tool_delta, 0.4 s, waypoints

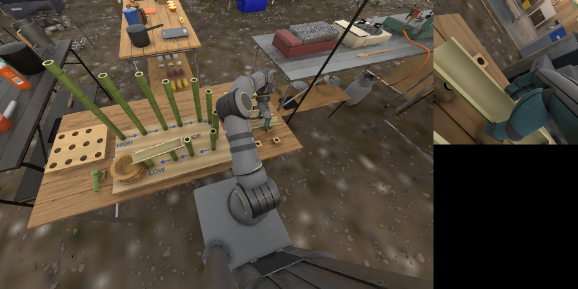R 223 574 470, -13 99 -4, 31 0 -95, 40, tips 13 11 104, 17 64 105, 3 64 105. Base. Head -17 59. Camera 653, 0 86 52, 100 0 0

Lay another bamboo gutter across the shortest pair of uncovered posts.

R458501438493500445485t501517497i500488498m500493498 B500500500 E501500
